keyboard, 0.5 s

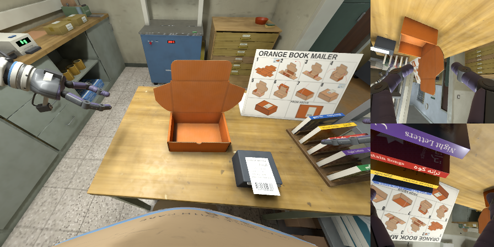R 523 348 241, -17 79 59, -92 9 -38, 126, tips 0 -94 133, 0 93 134. L -250 268 305, 72 64 26, -44 13 89, 62, tips 0 39 146, 0 -39 147. Base. Head 0 52. Camera 1359, 0 79 62, 100 0 0

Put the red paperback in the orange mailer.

R> d55 r5 s5 i1 e13 j5
